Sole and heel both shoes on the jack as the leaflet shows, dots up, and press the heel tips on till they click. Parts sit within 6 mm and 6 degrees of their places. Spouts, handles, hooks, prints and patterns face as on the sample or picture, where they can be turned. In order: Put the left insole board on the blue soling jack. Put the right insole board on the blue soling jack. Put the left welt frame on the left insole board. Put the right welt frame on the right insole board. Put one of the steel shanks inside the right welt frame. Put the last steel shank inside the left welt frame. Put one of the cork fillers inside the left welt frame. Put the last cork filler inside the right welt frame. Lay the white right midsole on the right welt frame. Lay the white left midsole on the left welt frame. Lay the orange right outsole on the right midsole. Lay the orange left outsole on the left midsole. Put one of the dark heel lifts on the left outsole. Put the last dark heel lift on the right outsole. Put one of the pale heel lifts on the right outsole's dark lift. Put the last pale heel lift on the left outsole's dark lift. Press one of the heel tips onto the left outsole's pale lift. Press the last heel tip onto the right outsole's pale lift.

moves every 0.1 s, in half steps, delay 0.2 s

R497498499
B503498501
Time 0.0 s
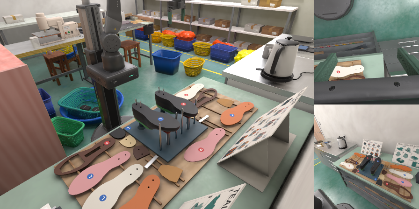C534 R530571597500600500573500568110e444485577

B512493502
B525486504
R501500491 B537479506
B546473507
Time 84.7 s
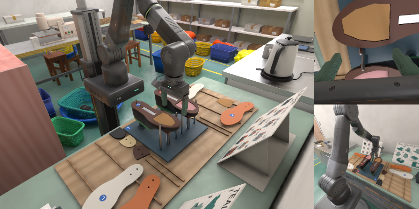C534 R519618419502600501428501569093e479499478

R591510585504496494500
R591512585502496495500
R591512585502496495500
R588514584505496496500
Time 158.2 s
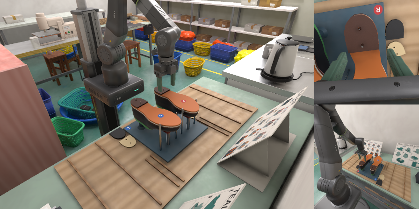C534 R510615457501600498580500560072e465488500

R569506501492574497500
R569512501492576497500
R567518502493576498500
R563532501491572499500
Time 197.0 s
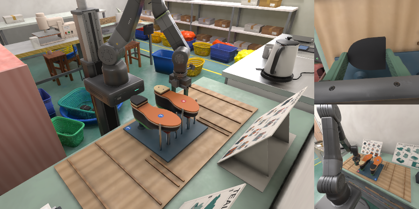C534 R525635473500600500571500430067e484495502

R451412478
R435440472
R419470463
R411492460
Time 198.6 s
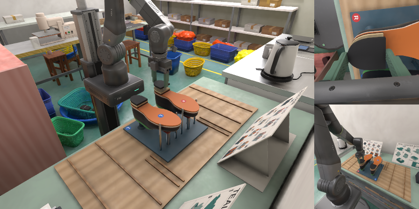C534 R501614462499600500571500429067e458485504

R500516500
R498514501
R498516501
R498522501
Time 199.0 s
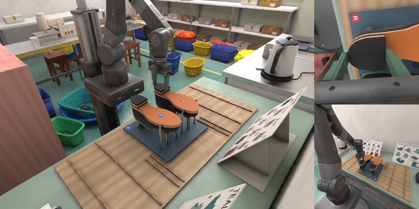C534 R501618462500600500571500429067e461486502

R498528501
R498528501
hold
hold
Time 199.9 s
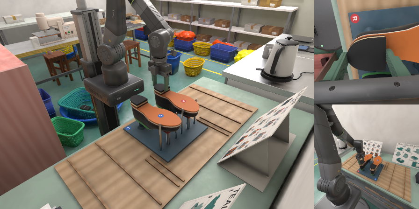C534 R501619462500600499571500430067e461486502

hold
hold
R498494501501500502510
R498494501501500502509
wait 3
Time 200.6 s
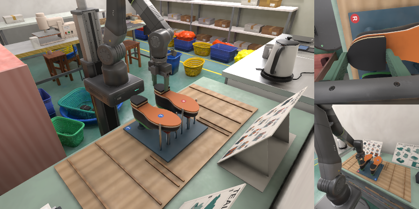C534 R501619462500600499571500430067e461486502

hold
hold
hold
hold
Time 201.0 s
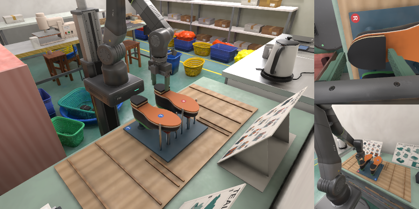C534 R501618462499600500571500429076e461486502

hold
R500502500
hold
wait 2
R498484501
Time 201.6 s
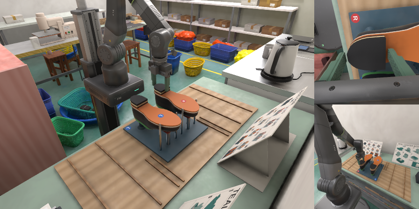C534 R501618462499600500571500429076e461486502

R497464503
R494434507
R487410511
R478400519
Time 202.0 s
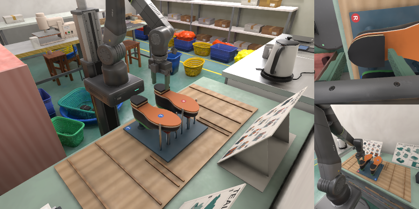C534 R501613462499600500571500429076e455484506

R470408529
R470436529
R476466522
R487488511
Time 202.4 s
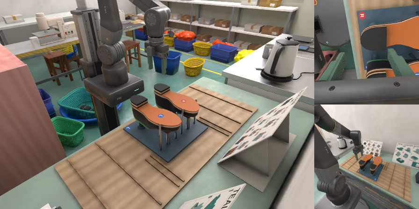C534 R496593467500600500571500430076e436482516

hold
hold
hold
hold
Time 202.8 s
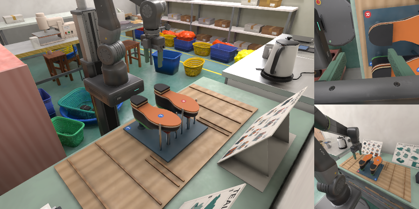C534 R494591469499600500571500429076e433482517

hold
hold
hold
hold
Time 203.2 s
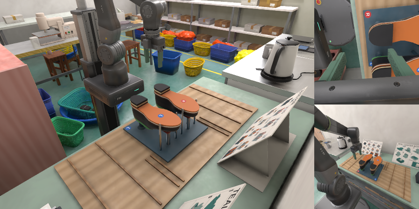C534 R494591469499600500571500429076e433482517

hold
hold
hold
hold
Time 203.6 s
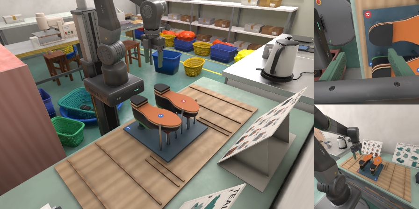C534 R494591469499600500571500429076e433482517

done
